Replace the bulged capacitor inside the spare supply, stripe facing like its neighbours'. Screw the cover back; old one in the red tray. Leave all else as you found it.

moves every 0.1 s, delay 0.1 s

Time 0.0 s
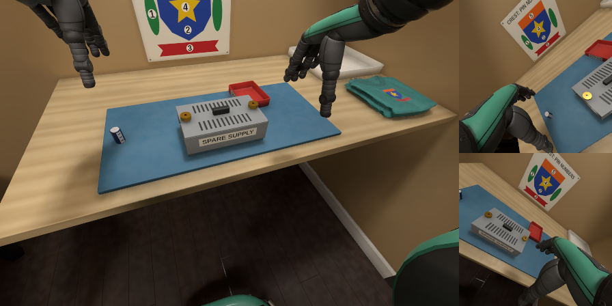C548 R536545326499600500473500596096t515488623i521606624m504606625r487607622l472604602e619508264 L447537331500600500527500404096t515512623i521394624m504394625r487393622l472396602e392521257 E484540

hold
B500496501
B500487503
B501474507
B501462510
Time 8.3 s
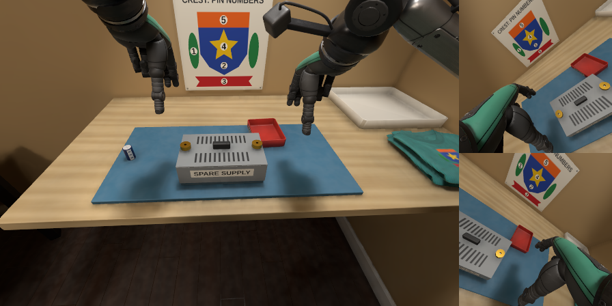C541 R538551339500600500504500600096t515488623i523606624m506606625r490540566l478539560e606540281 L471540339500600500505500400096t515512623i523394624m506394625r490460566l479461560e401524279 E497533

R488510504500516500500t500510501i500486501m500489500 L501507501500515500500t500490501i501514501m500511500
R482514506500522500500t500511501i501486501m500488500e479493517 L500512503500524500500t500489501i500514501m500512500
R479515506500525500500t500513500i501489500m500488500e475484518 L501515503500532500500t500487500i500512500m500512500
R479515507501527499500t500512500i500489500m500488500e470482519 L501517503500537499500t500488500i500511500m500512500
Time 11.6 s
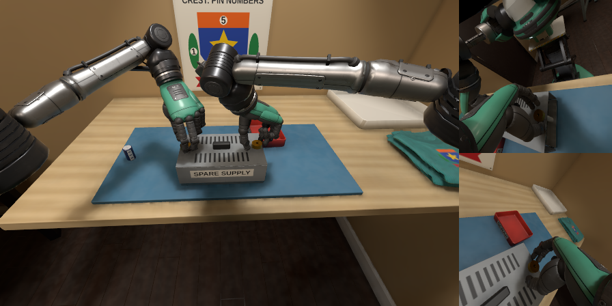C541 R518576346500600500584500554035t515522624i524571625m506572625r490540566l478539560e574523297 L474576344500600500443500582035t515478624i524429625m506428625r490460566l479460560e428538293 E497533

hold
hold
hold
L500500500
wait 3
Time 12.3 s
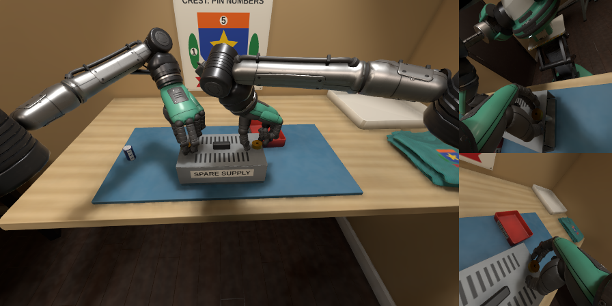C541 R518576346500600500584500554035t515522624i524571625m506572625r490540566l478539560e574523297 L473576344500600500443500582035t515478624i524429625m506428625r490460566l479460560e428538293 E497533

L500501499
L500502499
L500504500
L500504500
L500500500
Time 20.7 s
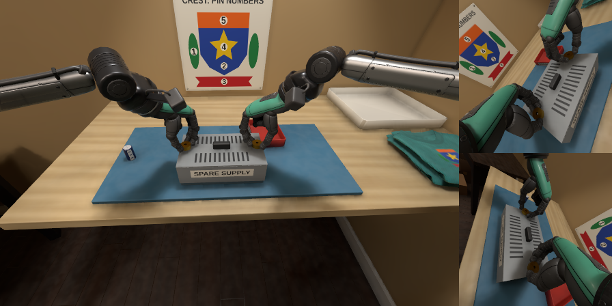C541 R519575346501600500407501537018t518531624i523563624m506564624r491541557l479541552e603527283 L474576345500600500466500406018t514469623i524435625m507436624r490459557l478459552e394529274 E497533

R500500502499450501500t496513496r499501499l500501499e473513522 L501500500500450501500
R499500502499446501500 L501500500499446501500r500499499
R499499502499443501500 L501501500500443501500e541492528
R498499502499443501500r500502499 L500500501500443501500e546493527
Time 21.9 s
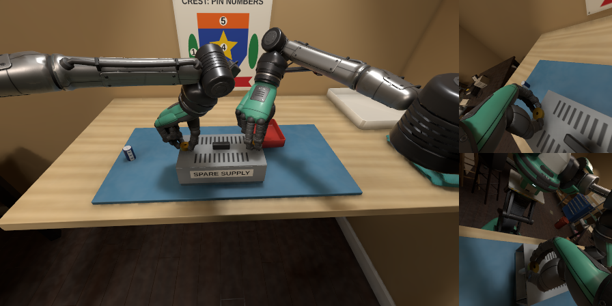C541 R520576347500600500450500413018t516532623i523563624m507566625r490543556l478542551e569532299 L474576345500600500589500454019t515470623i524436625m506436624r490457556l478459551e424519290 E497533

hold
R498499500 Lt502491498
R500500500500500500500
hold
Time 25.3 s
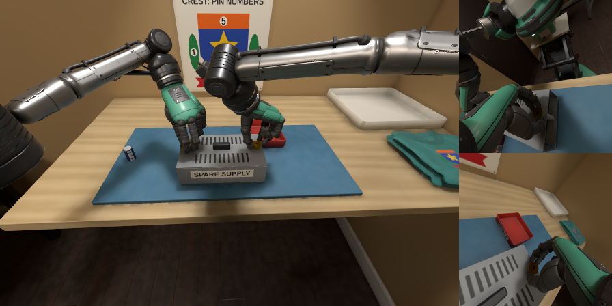C541 R519576347500600500582500557022t515527624i524564626m507565626r490540566l479539560e573512294 L474576345501600499440501580023t515472624i524433625m506435626r490460566l479461560e427535293 E497533

R500500499499463500500t501513496i499495498m500495497r500500497l500500497 L498500500500464501500t500501500i499501500m500502499
R501500500500452500500t501515496i499493498m499493498 L498500500500452501500t501496499i499504499m500504498r500500499
R501500501500447500500t500514496r500500497l501500497e546504481 L499499499500445500500t501489497i499508498m499508497r500500497l500500498e445501471
R502500500499445499500t498514496r500500497l501501497 L500499499500443499500t501485496i499510498m499510497l501500497
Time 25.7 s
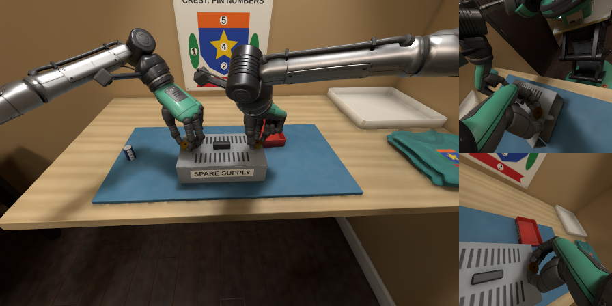C541 R519575346500600500537500593018t517530623i523561624m506564624r490540563l479539557e589512288 L474576345499600500406499535021t515470624i524433625m507436625r490460565l479461560e408535285 E497533

R502500500499445499500 L500499499500444499500r500500497
R503501501499447500500t496514496r500500497l500500498e534516481 L500500500500447499500t503486496r500500497l501499497e469487473
R503501501499449501500r500500497l500500498 L500500500500449499500
R503501502499452501500l500500498 L500500499500451499500r500500497l500500498
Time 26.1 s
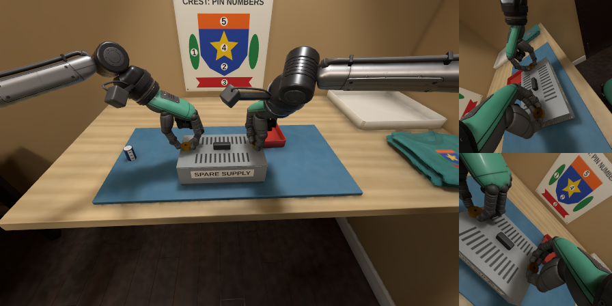C541 R519575346501600499460501592017t518530624i523561624m505563625r491540560l479540554e603518281 L474576345499600500410499457017t515469624i524435626m506438625r490460561l479461556e395531274 E497533

R503501502499454501500 L501500499500454499500i498508497r500499497l500500498
R502501502499454501500t495513496r499501498l500501499 L501501499500455500500
R502501502499452501500 L501501500499453501500r500499497l500499498e509493508
R502501503499450501500 L502501500499451501500
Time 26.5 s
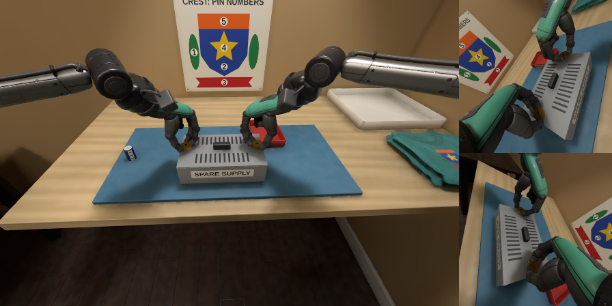C541 R519575346501600500411501545017t518530624i523561624m505564625r490540557l479540552e603527283 L474576345500600500458500409017t515469624i524435625m506438625r490459558l479460553e395526274 E497533

R501501503499447501500t494513496m501494498r500502499l500501499 L501501501500448500500
R501500503499445501500 L501501501500445501500r500499499l500499499
R500500503498444501500e452506527 L501502502499443501500e543487527
R500500503498444500500 L501502502499444501500e547486525
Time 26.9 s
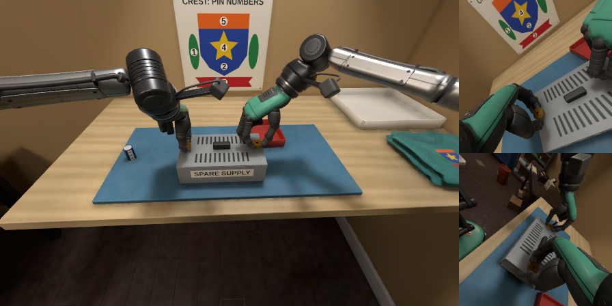C541 R520575346500600501405501469018t516531624i524562624m507565625r490542556l478542551e589532293 L474576345501600500534499406017t515469624i523435625m506438625r490458557l478459552e408522283 E497533

R499500502499447500500 L500501502500447501500
R498500502499455500500t497508497i499496499m500495498 L500501502500455501500t502489497i499505499m500504498r500499499e542491516
R498500501499476500500t500502500i500499500m500498500 L500501502499476501500t501496499i500501500m500501500r500499500
R498500501499499499500t501499500i500501500m500501500 L500501502499499501500t501500500i500499500m500499500r500501500
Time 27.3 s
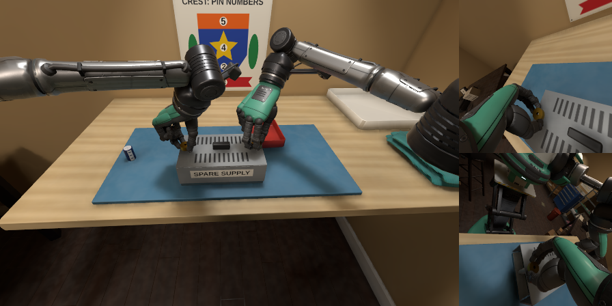C541 R520576347500600501447500415018t515530623i524562625m507565625r490542556l478542551e570532299 L474576345501600500587500450018t513470624i523436625m506438625r490458556l478459551e423518289 E497533

R498500501500520499500t501499500i500501500 L500501501500520500500t501501500i500498500m500499500r500501500
R498501501500535500500t500498500i500502500m500502500 L500501501500536500500t501501500i500497500m500498500e472496488
R500501500500546500500t500498500i500502500m500502500e550500483 L500501500500547500500t501501500i500497500m500497500
R500500499500553500500t500496500i499502500m500503500 L500500499500553500500t500503500i500496500m500496500
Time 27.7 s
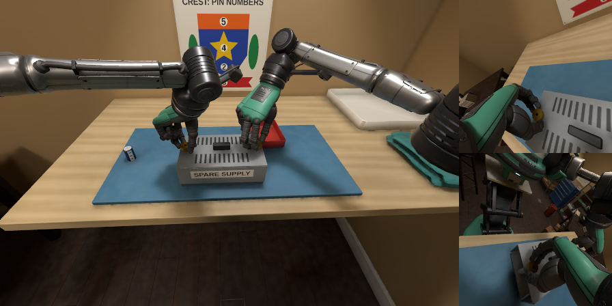C541 R519576347501600500421501439023t516528624i524566625m507567625r490542556l478542551e584532295 L474576345500600500564500423024t514474624i523434625m505436625r490458556l478459551e413518284 E497533

R500499499500556500500t500497500i499502499e550493473 L499499499501556500500i500499500e457508474
R499499499501556501500 L499498499501556499500
R499500499501553501500i500501500r500499501l500499501e533486475 L499499499501552499500t500501500i500499500m500497500r500501502l500501501
R500501500501549501500r500498502l500499502e522479480 L499500500501549499500t501501500r500501506l501502505e480513484
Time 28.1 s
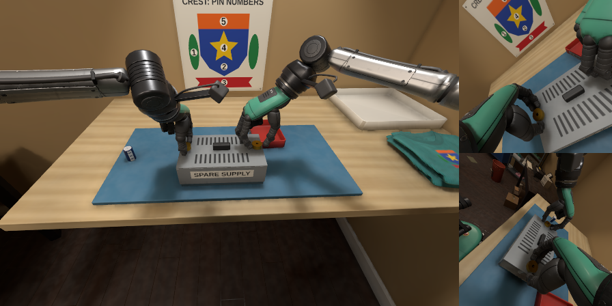C541 R519576347501600500401501516029t516525624i523568624m507570625r490542556l478542551e602528284 L474576345500600499488499401029t514476624i523432625m505433625r490458556l478459551e397522275 E497533

R501500501501546501500t499499500i500501501r500499506l501498505 L500499501500546499500m501497500r500500505
R500498501501545501500i500502501r500499505l500500504 L500498501501544499500r500500503
R500500500501545500500t499498500m499501500l500499502 L499499500501544499500i500499500r500500502l500500502
R499499500501546500500t500499501r500500502l500500502 L499499501500545499500r500500502l500500502
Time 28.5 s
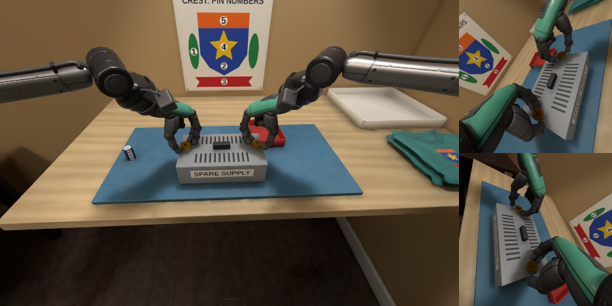C541 R519575346500600500433500574030t515524624i523570625m507570625r490540562l478540556e604519280 L474576345499600500428500430032t515477624i523430625m506430625r490459562l479461556e393528272 E497533

R499499500501547500500r500500502 L500500501500546500500
R500499501500550500500r500500502 L500500501501550500500r500500502l500500502
R500500501500554500500r500500502l500500502e464484519 L500500501501554500500r500500502
R499499500501556500500r500500502 L500500501500556500500
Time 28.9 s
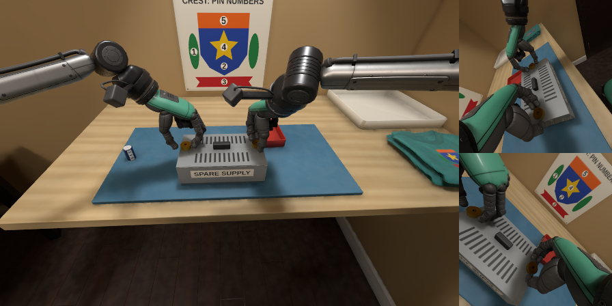C541 R519575346500600500497500600032t515523625i523570626m506571625r490540564l478540557e594513285 L474576345500600500400500494032t515477624i523430625m506429625r490459564l478461559e403534281 E497533

R499499500501557499500t500502500i500498500m500499500r500500502l501499502e450489521 L501500501500556500500i500499500r500500502
R499500499500555499500t500506500i500494500m500495500 L501500501501554501500t500496500i500503500m500504500e555495526
R499499499500550500500 L501499501501550501500
R499499498500535500500t500506500i500494500m500495500 L500498500501535501500t500496500m500504500
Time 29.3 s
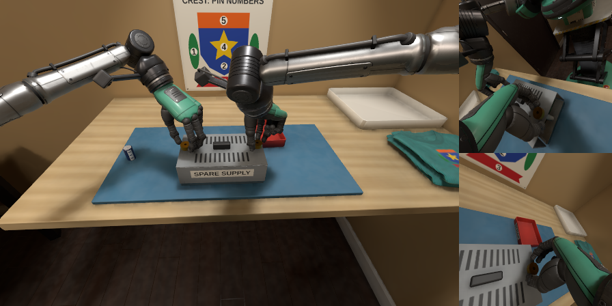C541 R519575347500600501570500571026t515526625i523566626m506568625r490540566l479539559e575510293 L474576345501600500427501568029t515475624i523430625m506431625r490459566l478461559e425534292 E497533

R499500498499515499500t500502500i500499500m501500500 L500500499500515501500t500497500i500499500m500504500
Rt501507498i500497499m500498499r500500499l500500499 Lt500497500m500504500
Rt501513496i499494498m500495498r500500497l500500498 Lt500497500m500499500
Rt502517494i499491497m499492497l501500497 Lt500499500i500501500m500501500
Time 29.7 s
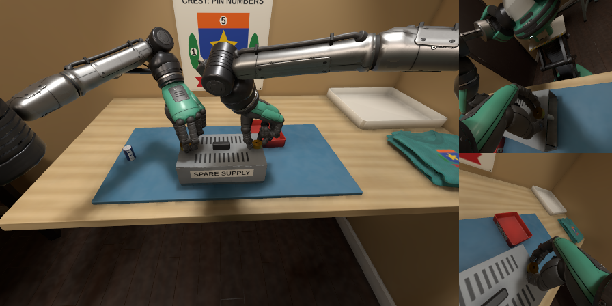C541 R519575346500600500584500554021t515529625i524564626m506566625r490540566l479539559e571511294 L474576345501600499443501582024t515471624i523430625m506434625r490459566l478461559e430534294 E497533

R500499500500498500500r500500497 L499500500501498501500t501496499i500503500m500503499r500500498l501500499
R501499500500495500500t502516495i499490497m500492497r500500497l501501497 L500500500501495501500t501495499i500504500m500505499r500500497l501499497
R501499500499484500500r500500497 L500500500500484501500t501494498i500504499m500505498
R501499500499471500500r500500497l500500498e525496491 L499500499500470500500t500493498i500504499m500506498r500500497l501500497e465500489
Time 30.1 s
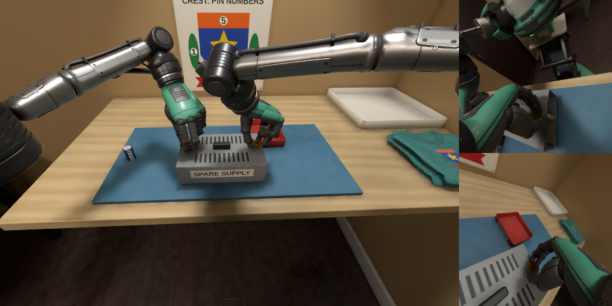C541 R519575346500600500581500559018t515530624i524562625m506565625r490540562l479539555e574511293 L474576345500600500438500579021t515469624i524432625m506434625r490459564l479460557e426534293 E497533

R501499500500458500500t501517495i498493498r500500497l500500498 L499499499500457500500t501492498i499504499m500506498r500500497l500500498
R501500500500449500500e545501482 L499499499500449500500t501490497i499505499l500500498
R501500500499445500500 L500499499500445499500t503489497i499506499m499507498r499500497l500500498
R502500501499444500500m500494498r499501498l500501498 L500499499500443498500t503487496i499507498l500499498e453494467
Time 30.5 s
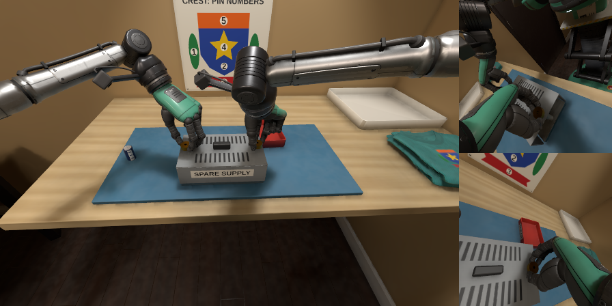C541 R519576346501600499528500596018t516530624i524562625m506564624r491540559l479540553e591512287 L474576345498600500403498525019t514468623i524433625m507436625r491459561l479460555e406534283 E497533

R502501501499445501500 L500500499500445498500r500500497l500499498
R502501501500448501500e530516483 L501500499500448499500t503486496i499508498m500507498r500499497l500499498
R502501501500451501500t498517495r500501499l500501499 L501500499500451499500
R501501501499453501500 L501500499500454499500l500499499
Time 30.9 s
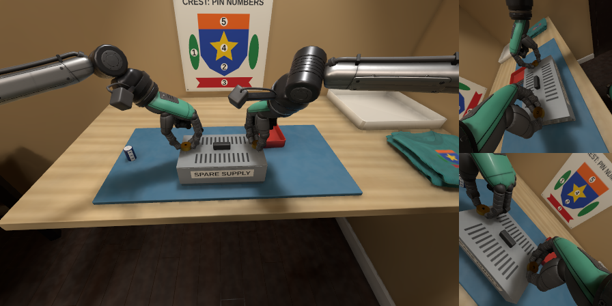C541 R519575346501600500452501588018t517530624i524562625m506564624r490541557l479541551e604519280 L474576345499600500414499449018t514468623i524434625m506437625r490459557l478459552e394529273 E497533

R501501501499454501500 L502501499500455499500e499481495
R501501501499453501500r500502499 L502501499500454500500r500499499e506488503
R501501501499453501500 L501501500500453500500
R500501501499450501500 L501502500500451500500
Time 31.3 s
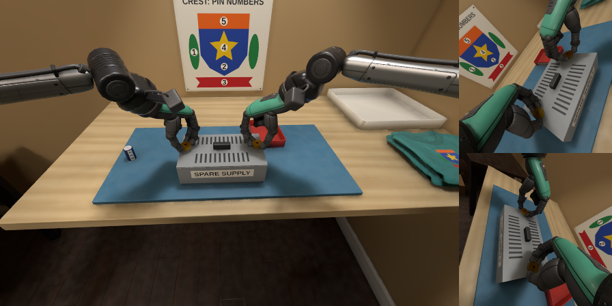C541 R519575346501600500407501538018t517530624i524562625m506564625r490542556l478541551e603527284 L474576345500600500465500406018t514468623i524434625m506437625r490458556l478458551e396524274 E497533

R500501501499447501500 L501502500499447501500t505485495i498507498r500499499
R500501501499444501500 L501502501499444501500
R500501501499443500500 L501502502500443501500e545489527
R499500501499445500500e444500524 L500501502500445501500
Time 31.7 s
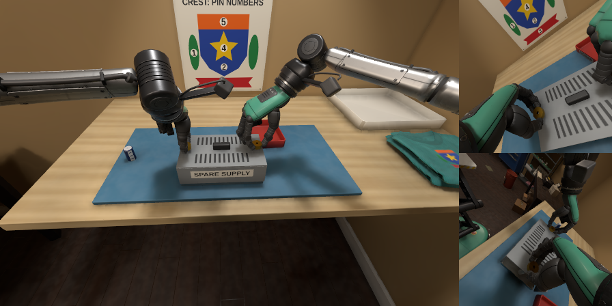C541 R520575347500600501408500462018t516530624i524562625m506564625r490543556l478541551e586533294 L474576345501600500542500409018t514469624i523434625m506438625r490457556l478458551e410520284 E497533

R499500501499448500500 L500501502499448501500e547493520
R498500500499462500500t499508498i499496499m500496499 L500501502499463501500t502492498i500503499m500502499e535491512
R498500499499485499500t501500500i500499500m500499500 L500501501500485501500t500499500i500499500m500499500
R498500499499508499500t500499500i500501500m500501500 L499501501500508501500t501500500
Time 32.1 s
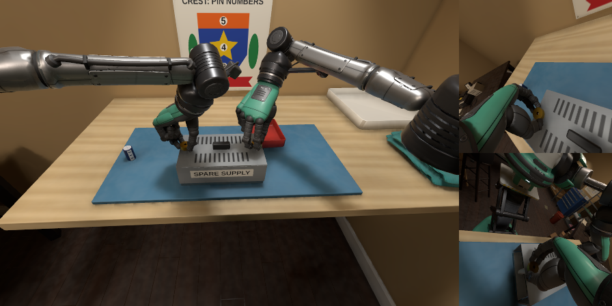C541 R519575346500600500448500415019t516530624i524562625m506564625r490543556l478541551e570531299 L474576345500600500587500450018t513470624i523435624m506438625r490457556l478458551e423516289 E497533

R499501500500526500500t500499500i500502500m500502500 L499501501500526500500t501501500i500498500m500498500
R499501500500540500500t500499500i500503500m500503500 L499501501500540500500t501501500i500497500m500498500e469496484
R500500500500550500500t500499500i500503500m500504500e552497480 L500500500500550500500t500501499i500496500m500497500
R500499499500555500500t500495500i500506500m500504500r500498504l500500502 L500500498500555500500t499502499i500498500m500497500
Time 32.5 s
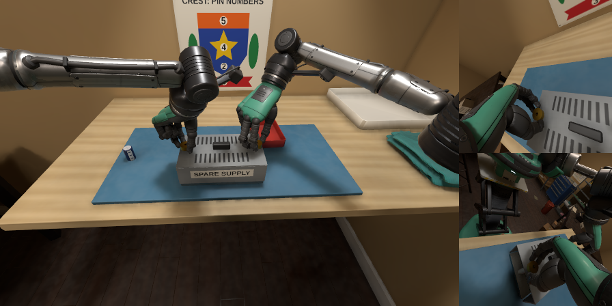C541 R519575346501600500416501445024t516527625i524565625m506567625r490543556l478541551e586532294 L474576345500600500558500418025t515474624i523432624m506436625r490457556l478458551e411515283 E497533

R500498499501557500500t499496500l500499503 L499498498501557500500i500501500
R499501499501555500500r500498507l501498506e538489474 L499500498500555500500m500498500r500500501l500500501
R499499500501551501500l500499504e527480477 L500499500501551499500t501501501i500500501m500497500r500502504l501502503e473513481
R500500500501548501500r500499504 L500499501501547499500t501501501m500497500r500501504l500501503
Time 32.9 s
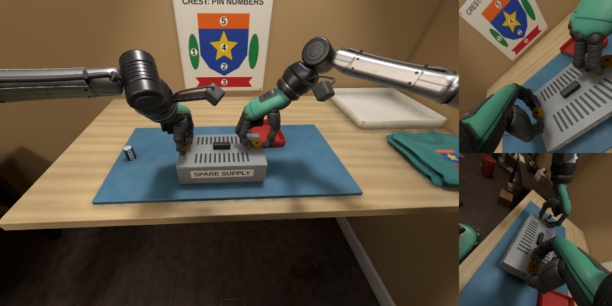C541 R519575346501600500403501523032t515523625i524571625m506570625r490541561l479540555e602526283 L474576344499600499481499402028t514475623i523432625m506432625r490457556l478458552e396520274 E497533

R500499500501545501500r500500502l500500502e509476487 L499498501501545499500t501501501i500498500r500502506l501502505e490508493
R500500500501544500500r500500502 L499499500500544499500i500499500r500501505l500501503
R500499500501545500500r500500502 L500499501500544499500r500500504l500500503e501521506
R499499501501546500500l500500501e488486505 L500499502500546499500r500500502l500500502e508528513
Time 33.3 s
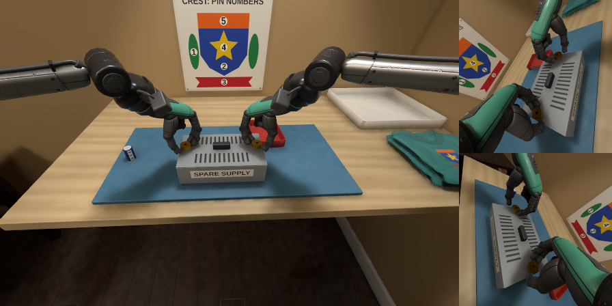C541 R519576346501600500438501578032t515523625i524571625m506570625r490540565l478540558e603517280 L474576345499600500424499435031t515476624i523430625m506430625r490460563l478461557e394527273 E497533

R499499501501548500500l500500501 L500500501500548500500r500500502
R499500501501552500500 L500500501500551500500l500500501
R499499500501555500500l501500501e460485520 L500499501501555500500l500500501
R499498500500557500500 L500500501501556500500r500500501
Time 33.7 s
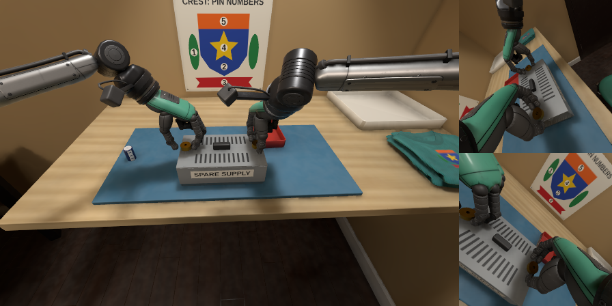C541 R519576346500600500505500600032t515523625i524571625m506570625r490540566l478540559e592512286 L474576345499600500400499502032t515476624i523430625m506430625r490460565l478460558e404535283 E497533

R499499500500556499500t500504500i500496500m501497500e450492520 L500500501500556500500t500497500i500503500m500503500e553498528
R499499499500553499500t500506500i500495500m501496500 L501499501500553501500t500495500i500505500m500504500
R499499498500545499500i500494500m500496500 L501499500501545501500m500504500
R499500498499524500500t500505500i499494500m500496500 Lt500495500i500499500m500504500
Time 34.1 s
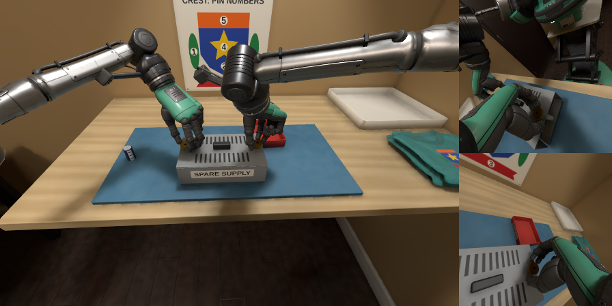C541 R519575346500600500575500566025t515527625i524567626m507567625r490540566l479540559e574511293 L474576345501600500432501573025t515473624i523433625m506433625r490460566l478461559e426534292 E497533

R500500499499501500500t500502499i499499500m500499500 L500499500500500502500t501500500i500501500m501500500
R500500499499480499500t500507498i499497499m500497499r500500499l500500499e515495494 L499499500500480502500t501493498i500504499m500502499r500500499l501500500
R500500499500465499500t501513496i499495498m500495498r500500497l500500497 L499500499500465501500t501488496i499508498m500505498r500500497l501500498
R501500499500453500500t500516496i499493498m499494498 L499499499500453500500t501484495i499509497m500507497e449501478
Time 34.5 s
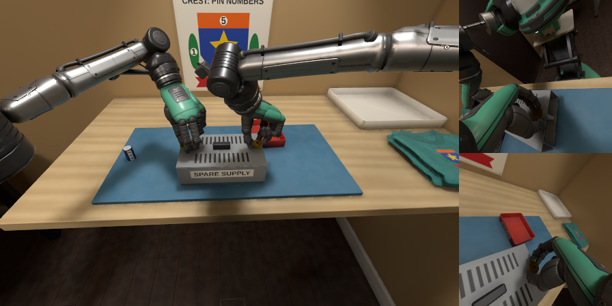C541 R518576346500600500570500571020t516529624i523564625m506565625r490540565l479540559e578510292 L474576345499600500427500568021t515470624i524434625m506434625r490460566l479461559e420535290 E497533

R502500500499447500500t500516495m499493497r500500497 L500499499500446500500t502486496i499508498m500507497r500500497l501500497
R502500500499444500500i499493498r500500497l501501498e547510479 L500499499500443500500i499508498m500508497r500500497
R502500500499444500500t499516495l501501498 L500499499500444499500l500500498e458491469
R502500501500447500500r500500497l500501498 L500499499501447499500r500500497l500500498
